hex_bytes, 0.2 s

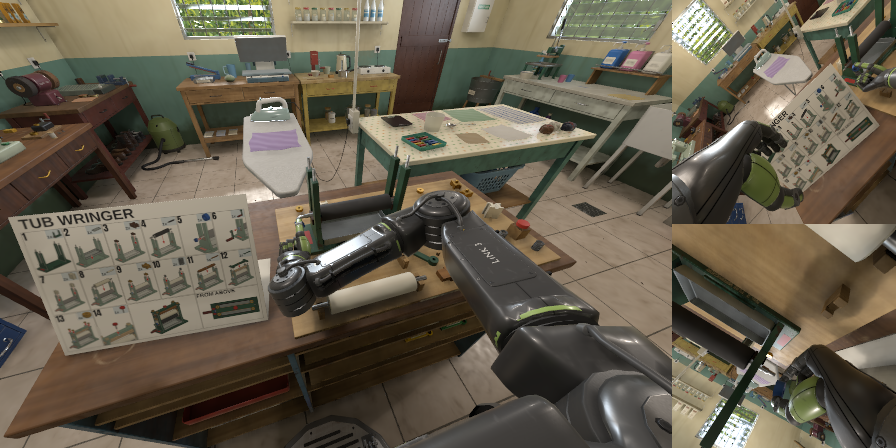R -92 387 419, -14 -26 96, -7 97 25, 9, tips 15 30 124, 15 63 125, 6 45 62, -10 43 56, -22 42 51. L -408 183 139, 0 100 0, 3 0 -100, 64, tips 15 -7 125, 21 -86 126, 4 -87 126, -13 -87 122, -27 -89 109. Base. Head -17 42. Camera 533, 0 67 74, 100 0 0

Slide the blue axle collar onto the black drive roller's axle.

76A9898FA80781E805FFF8008008008008008008008008008008008008008008007FF7FB80180080080054C800800800800800800800800800800800800800800800800800800800800
